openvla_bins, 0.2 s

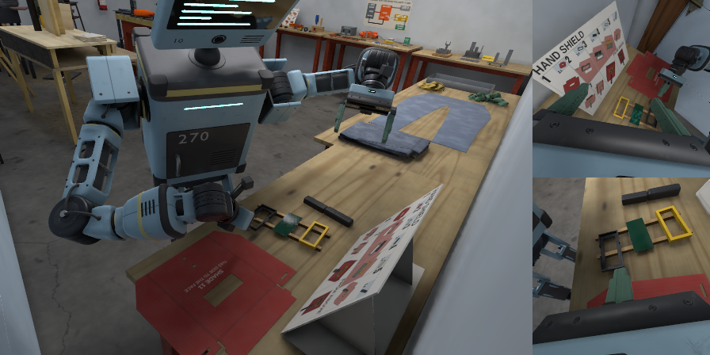R -51 117 884, 35 29 89, 82 36 -44, 0. L 241 -115 811, -31 92 -24, -94 -26 23, 110. Base. Camera 1468, 7 -85 -52

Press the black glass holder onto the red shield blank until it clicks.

130 125 139 130 129 127 51 128 128 128 128 128 128 255 128 128 128
